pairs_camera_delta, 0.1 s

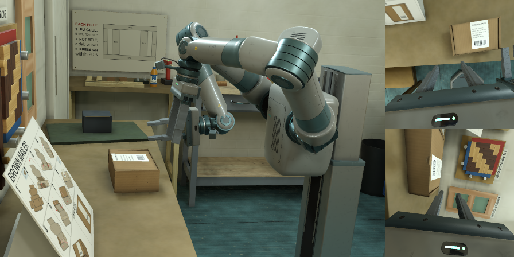R -142 9 1594, -96 11 -24, -4 -96 -28, 40. L -58 21 1383, -23 95 20, -25 -26 93, 70. Base. Camera 551, 6 -97 -25

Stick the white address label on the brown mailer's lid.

done
